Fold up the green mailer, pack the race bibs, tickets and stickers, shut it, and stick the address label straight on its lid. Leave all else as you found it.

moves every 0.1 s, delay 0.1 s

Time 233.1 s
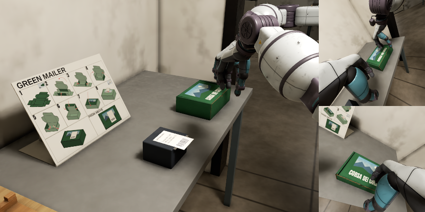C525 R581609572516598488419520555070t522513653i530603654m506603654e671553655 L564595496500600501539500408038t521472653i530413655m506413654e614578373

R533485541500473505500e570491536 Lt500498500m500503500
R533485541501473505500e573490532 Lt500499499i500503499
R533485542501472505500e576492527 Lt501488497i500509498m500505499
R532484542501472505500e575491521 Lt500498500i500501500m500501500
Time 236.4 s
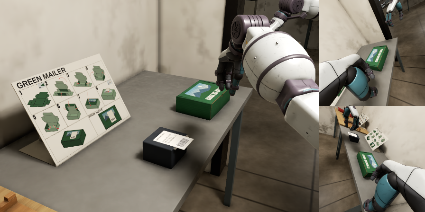C525 R627593604502600501403502475070t522513653i530603654m506603654e760544644 L561595494500600500526500403028t521466653i530418655m506418655e592578366

hold
hold
hold
hold
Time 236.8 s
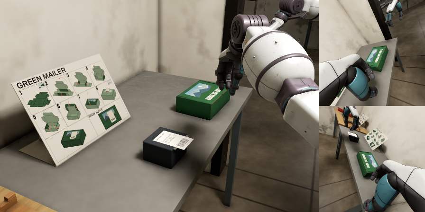C525 R627594606502600501403502475070t522513653i530603654m506603654e760544645 L561595495500600500526500403028t521466653i530418655m506418655e592578366

hold
hold
hold
Rt500503500i500496500m500497500 L495490491505496503500
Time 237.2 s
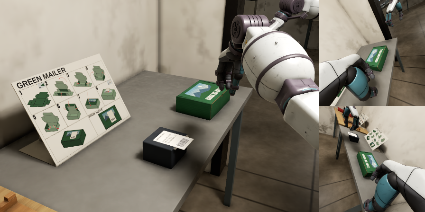C525 R627593605502600501403502475070t522513653i530603654m506603654e760544645 L561595495500600500526500403028t521466653i530418655m506418655e592578366

Rt500506500i500493500m500493500 L490480481509491507500
Rt500510500i500490500m500490500 L488476474512489509500
Rt500511500i500489500m500489500 L489479474512489509500
Rt500510500i500489500m500489500 L488481475512489509500
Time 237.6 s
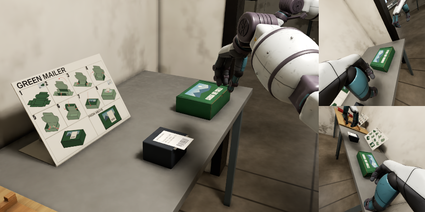C525 R627593605501600501403502475055t522520653i530595654m506595654e760544645 L557588488491599512536514408028t521466653i530418655m506418655e602566350

Rt500510500i500490500m500490500 L488484477511490509500
Rt500508500i500496500m500495500 L490489480510491508500
Rt500503500i500497500m500497500 L491493482510492508500e530416478
Rt500499500i499500500 L492495483510492507500e527434485
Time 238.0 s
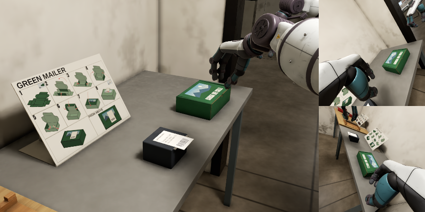C525 R627593605502600501403502475033t522531654i530585654m506585654e760545645 L552582480476594523546532417028t521466653i530418655m506418655e615535337

Rt500506498i499495499m500497499 L491496482510492507500
Rt500502500i500499500m500499500 L491499482509492507500
Rt500506499i500497500m500498500 L491504481509492507500
Rt500510498i500494499m500497499 L491504482509492507500
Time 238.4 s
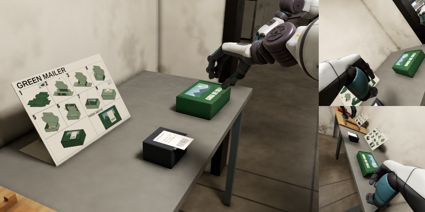C525 R627593605502600501403502475028t522534653i530582654m506583654e760544645 L548580473464587532550547428028t521466653i530418655m506418655e625524332

Rt499499500i500501500m500501500 L491503482509491507500e515505492
L491507483509491507500e512509493
Rm500502501 L490515483509491507500
Rt500497501 L490519483509491508500
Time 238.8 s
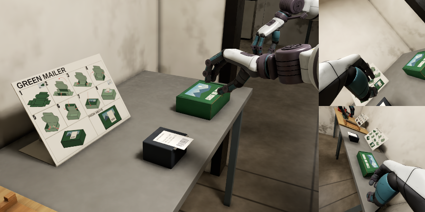C525 R627593605501600501403502475028t521535653i530582654m506583654e760544645 L544582466451579538553561441028t521466653i530418655m506418655e630527329

L490522482509491508500
L490532483509491507500
L490546484509491507500
L491557486509492507500
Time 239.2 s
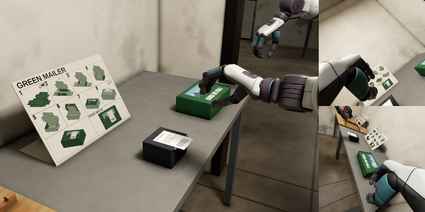C525 R627593605501600501403502475030t521533653i530583654m506583655e760544645 L539592459439568541552574457028t521466653i530418655m506418655e629534329

L492560487508493506500
L494553489506494505500
L495542492504495504500
L497526495502497502500
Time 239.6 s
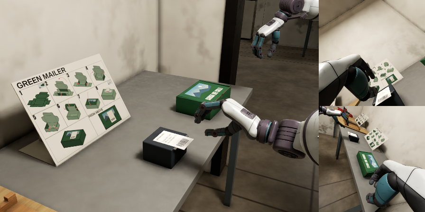C525 R627593605502600501403502475030t521533653i530583654m506583655e760544645 L536614454429557542549582470028t521466653i530418655m506418655e619543334

hold
hold
hold
hold
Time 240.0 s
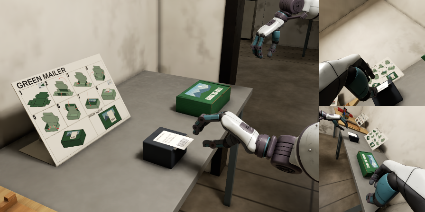C525 R627593605502600501403502475030t521533653i530583654m506583655e760544645 L535618453428556541549583472028t521466653i530418655m506418655e618545335

hold
hold
R499500500 L499500500
hold
hold
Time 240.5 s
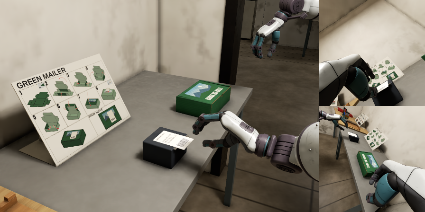C525 R627593605502600501403502475030t521533653i530583654m506583655e759545645 L535618453428556541549583472028t521466653i530418655m506418655e618545335

hold
L497508501
L494516503
L489523506500499500500
L487523508
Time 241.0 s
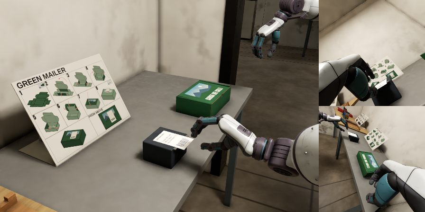C525 R627593605502600501403502475030t521533653i530583654m506583655e759545645 L533623454428556541549583472028t521466653i530418655m506418655e615549337

L486518509
L486509508
L486503508
L486501507
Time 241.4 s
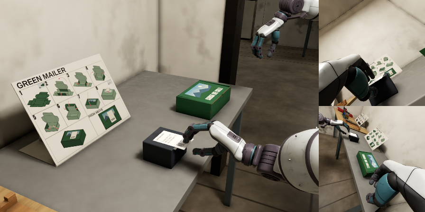C525 R627593605502600501403502475030t521533653i530583654m506583655e759544645 L527628457428556540549583473028t521466653i530418655m506418655e610554341

L489501507
L491501505
L495501503
hold
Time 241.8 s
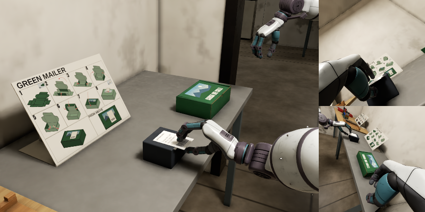C525 R627593605502600501403502475030t521533653i530583654m506583655e759545645 L523629459428556540549583472028t521466653i530418655m506418655e608556343

hold
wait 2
Lt500498500i500502500m500502500
Lt500495500i500505500m500506500
Lt500495500i500505500
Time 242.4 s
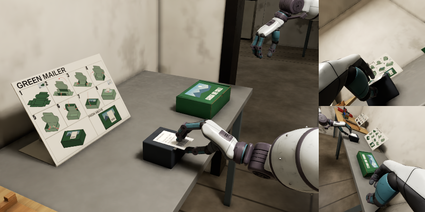C525 R627593605502600501403502475030t521533653i530583654m506583655e759545645 L523629459428556540549583473025t521465653i530420655m506420655e608556343

Lt500495500i500505500m500506500
Lt500495500i500505500m500506500
Lt500496500i500505500m500506500
Lt500496500i500506500m500506500
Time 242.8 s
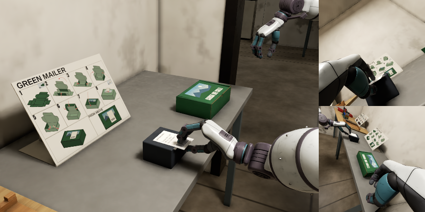C525 R627593605502600501403502475030t521533653i530583654m506583655e759545645 L523629459428556540549583473013t522459653i530426655m506426655e608556343

Lt500495500i500506500m500506500
Lt500495500i500506500m500501500
Lt500495500i500506500
Lt500494499i500501499
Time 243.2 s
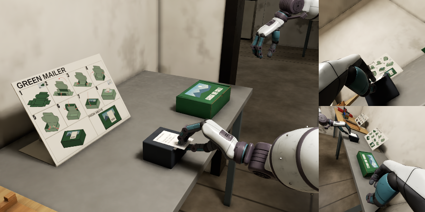C525 R627593605502600501403502475030t521533653i530583654m506583655e759545645 L523629459428556540549583473005t522456654i530431656m506430655e608556343

Lt500496498i500505498m500504498
Lt500493497i499507497m500505498
hold
L500501500500500500500
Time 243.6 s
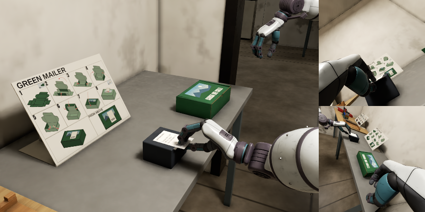C525 R627593605502600501403502475030t521533653i530583654m506583655e759544645 L523628459428556540549583473002t521454653i530431655m506431655e608556343

hold
Lt501494499i500507498
L500502500t501493498i500508497m500504498
Lt501492498i500509497m500505498
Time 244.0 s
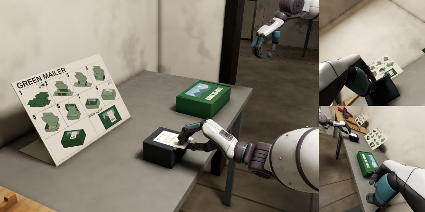C525 R627593605502600501403502475030t521533653i530583654m506583655e759545645 L523628459427555541548583473001t521453653i530432655m506431655e608556343

hold
hold
hold
L501501499
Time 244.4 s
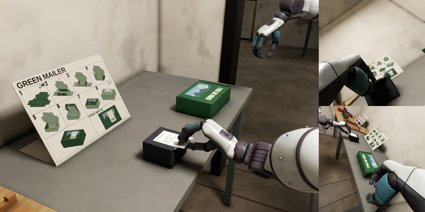C525 R627593605502600501403502475030t521533653i530583654m506583655e759545645 L523628459427555541548583473000t521452653i530432655m505431655e608556343

L503499498
L505496497i499510496
L508493496
L511489494
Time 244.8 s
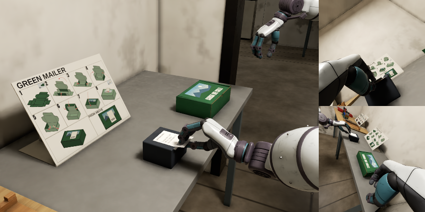C525 R627594605502600501403502475030t521533653i530583654m506583655e759545645 L524627459427556540549583473000t522451653i530434654m505433654e609554342

L511486494
L508486496t501493498i500506498
L506486497
L507481496
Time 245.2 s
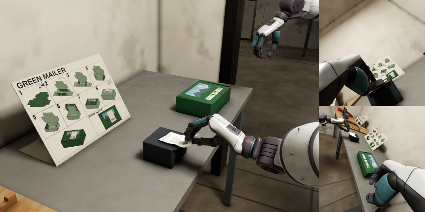C525 R627593605501600501403502475030t521533653i530583654m506583655e759545645 L528622457428556540549583473000t522451652i530436654m506434654e612551339

L508476495t500494498i500503499
L509472494t500496499i500502499m500501500
L510471494
L515469491
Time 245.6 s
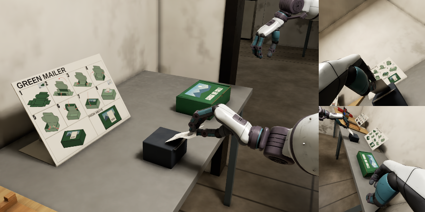C525 R627593605502600501403502475030t521533653i530583654m506583655e759545645 L531611455428556540549583473000t521452653i530435654m505434654e618543335

L519467489
L519470489e526478485
L516477494t500494498i500504499m501502499e519487491
L511488511
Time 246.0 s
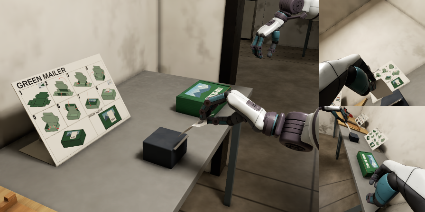C525 R627593605502600501403502475030t521533653i530583654m506583655e759545645 L539599451428556540549583473000t521452653i530435654m506433654e628535329

L507497530501500500500
L506503550
L508504561501500499500
L510503566501500499500
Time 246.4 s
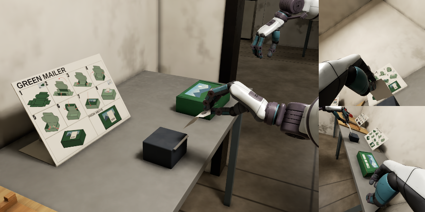C525 R627593605502600501403502475030t521533653i530583654m506583655e759544645 L542599468428556541549583473000t521452653i530436654m506434654e616545336

L511502566502499500500
L511502566e452543547
R498500501 L511503566501499500500e454541553
R488503504500497500500 L510502566501500499500e458539557
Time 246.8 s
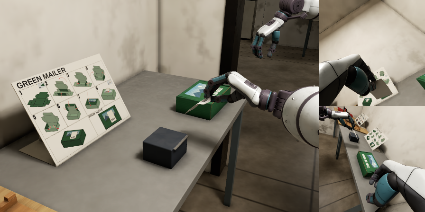C525 R627593605502600501403502475030t521533653i530583654m506583655e759544645 L545600491428556541550583475000t521452653i530436654m506434654e602558349

R475506507500493500500 L511503566501500499500e462538561
R462509509499489500500 L511503566501500499500e466537564
R453509512499487501500 L510502566502499500500e470534567
R450511513499486501500 L510504565e475532568
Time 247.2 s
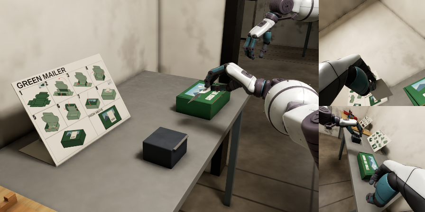C525 R616596608502600501407502464030t521533653i530583654m506583655e750546646 L550601518428556541551583477000t521452653i530436654m506434654e586574373

R449510513500486501500 L510502565501500500500t501493498m500503499e480528569
R450510513500486500500 L511503565501500499500t501492498i499505499e484525569
R450509513500486501500 L511502565t501491497i499505498e488522570
R450510513500486501500 L511503565502500499500m500503499e493520570
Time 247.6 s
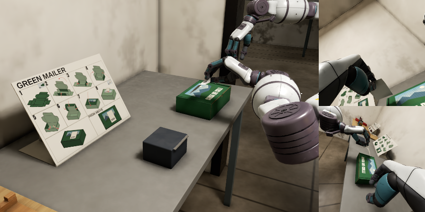C525 R593600614501600500417501444030t521533653i530583654m506583655e723551646 L554602548429556542552582479000t522452653i529436654m506434654e575588409

R451511513500486501500 L510502563t501490497i500506498m500504499e497517567
R458508511501489501500 L509502553e500512556
R469507508501492501500 L507502539501500500500e501509542
R484502504501495501500 L505500521e501505523
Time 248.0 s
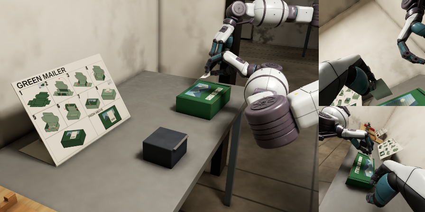C525 R575604619500600499427500431030t521533653i530583654m506583655e703554641 L557604570429556542553582480000t522452653i530436654m506435655e575593432

hold
Lt500491497i500505498m500502498
Lt500493498i500503499m500502499
R500501500
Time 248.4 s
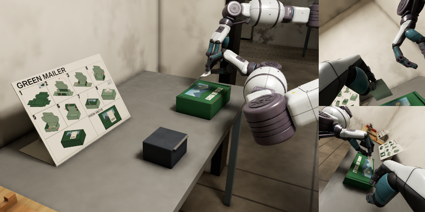C525 R574604619500600500429500430030t521533653i530583654m506583655e701555641 L558603572429556542553583481000t522452653i530436654m506435654e575594434

hold
L499501500
R500501501 L500501500
hold
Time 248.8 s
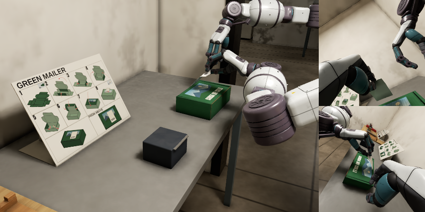C525 R574604619500600500429500430030t521533653i530583654m506583655e701555641 L558604572429556542553583481000t522452653i530436655m506434654e575594434

hold
hold
L499507500500501499500
R499500498 L499513500501502499500
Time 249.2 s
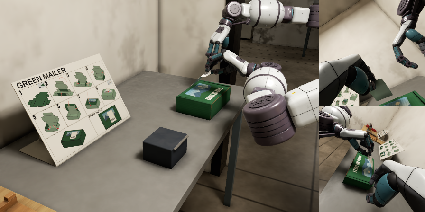C525 R574604619500600500429500430030t521533653i530583654m506583655e701555641 L558604572429556543553582480000t522452653i530436655m506434654e575594434

R492502491498498498500 L499517499
R484504483496496497500 L501517499501501500500e503505496
R474507474494494496500 L503517497e503504497
R469509469493492496500 L506516496
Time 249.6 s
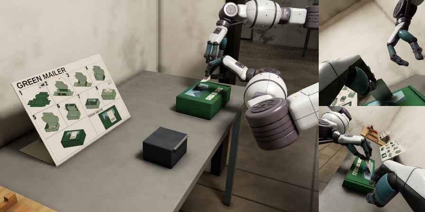C525 R568606613503600495432498427030t521533653i530583654m506583655e693556637 L558611572430556545553583481000t522452653i530436655m506434654e576597432

R467510465492491495500 L508517495
R467510465492492495500 L509517495
R467509465492492495500e449506469 L508516495
R468510465493492495500e448505465 L507515496
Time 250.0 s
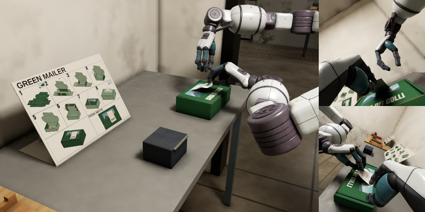C525 R555610598512598484441494419030t521533653i530583654m506583655e672561626 L562618570430556545553582481000t522452653i530436655m506434654e579601431

R470511466494492496500e452504464 L504512497
R473515468494493496500 L502508498
R481519475 L501505499
R489521481499498499500
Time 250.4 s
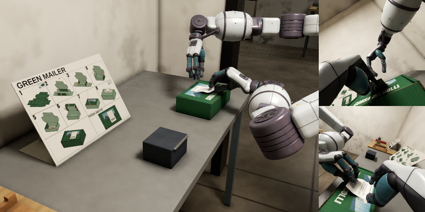C525 R546614586518596477448490415030t521533653i530583654m506583655e657562614 L563622569430556545553582481000t522452653i530436655m506434654e580602430

R495521489
R498518493
R499514496
R499509499
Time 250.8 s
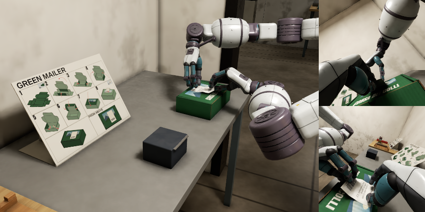C525 R543623582519596478449490414030t521533653i530583654m506583655e653567608 L563622569430556545553582481000t521452653i530436655m506434654e580603430

hold
R500503500
hold
hold
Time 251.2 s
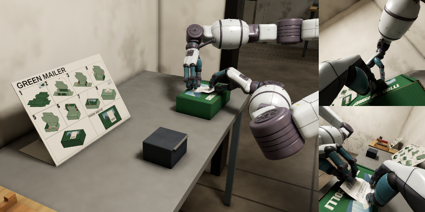C525 R543623582519596478449490414030t522533653i530583654m506583655e652568608 L563622569430556545553582481000t521452653i530436655m506434654e580603430

R501504500t499499500
R501505500
R500507500
R500507500499500500500
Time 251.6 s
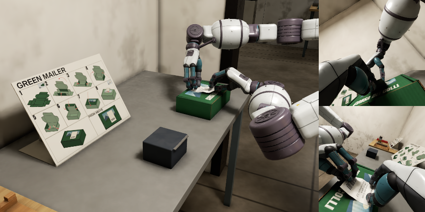C525 R543623582519596478449491414029t522533653i530583654m506583655e652568608 L563622569430556545553582481000t521452653i530436655m506434654e580603430

hold
hold
R501508500 L498499501498500497500t500497499i500502499m500501499e497494501
L496497502496500494500t501500500i500501500m500501500e495491501
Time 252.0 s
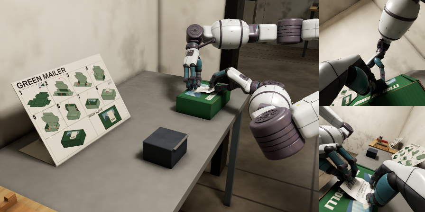C525 R543623582519596478449491414029t522533653i530583654m506583655e652568608 L563622569431557544554582480000t521452653i530436655m506434654e579602430

Rt498498500 L493495503494500489500t500501500i500499500m500499500e493488502
R500508500 L492496503492500485500t500501500i500499500e492487502
R500509500 L492496504490500483500t500501500i500498500m500498500e491484504
L493499503489500483500t499501500i500498500m500498500e492484506
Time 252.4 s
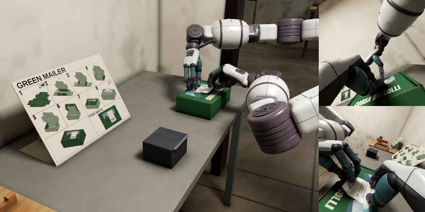C525 R543623582519596478449491414029t522533653i530583654m506583654e652568608 L561621570443573538568568472000t522453653i530434655m506433654e576597432

Rt498498501 L494501503489500483500t499505500i500495500m500494500e492485507
Rm500501500 L496502502490500484500t499510500i500490500m500491500e493487507
L499501500492500487500t499514499i500488500m500489500
Rt498497501 L503501498495500491500t499513499
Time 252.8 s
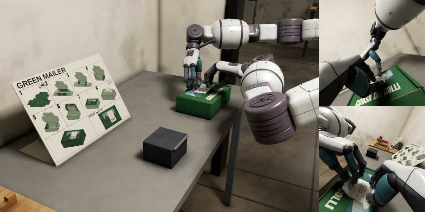C525 R543623582519596478449491414029t522534653i530583654m506583654e652568608 L561622570460588527580548464017t521462653i530426655m506425654e574592434

L505500496497500495500t499510499
L507500495t500503500
L505500497t500496501
Rt497497501 Lt500493501
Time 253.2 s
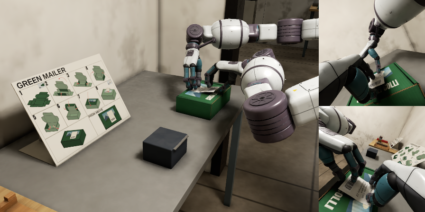C525 R543623582519596479449491414030t522533653i530583654m506584654e652568608 L564621568464590525582543463029t521470652i530421655m506420654e574591434

hold
Rt497496501 Lt500497500
hold
hold
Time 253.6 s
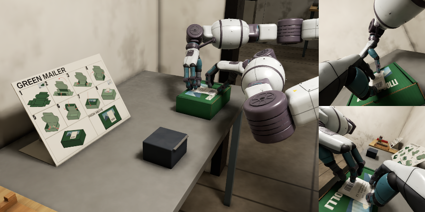C525 R543623582519596479449491414030t522533653i530583654m506584654e652568608 L564621568464590525582543463023t521463653i530421655m506420654e574592434

L498501501
hold
Rt496496500
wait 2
L506502493502504504500
L514503485503508508500e501500474
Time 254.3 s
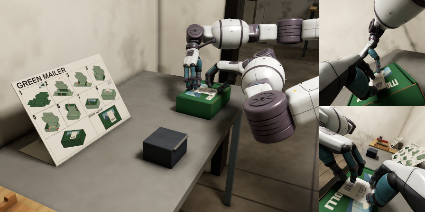C525 R543623582519596479449491414030t522533653i530583654m506584654e652568608 L564621568464590525582544463022t521463653i530421655m506420654e574592432

Rt496495501 L522506475504512511500e503501460
R500508500m500499500 L526506471505514513500e506501453
Rt496495501 L528510469505515514500e510504449
L526514471505514513500e512504453
